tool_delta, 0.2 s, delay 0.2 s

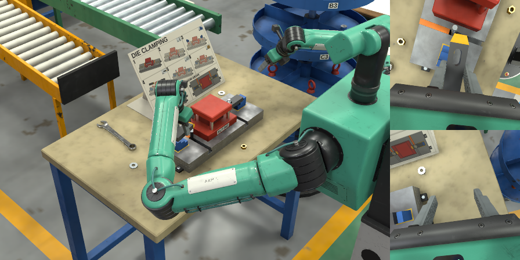R 293 1089 1826, -37 82 43, 76 0 65, 70. L -52 1105 1417, 18 95 25, 83 -1 -55, 32. Base. Camera 1245, 0 62 79, 100 1 0

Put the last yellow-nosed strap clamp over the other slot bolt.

R500501501500500500500 L550486520495500516469 B500500500
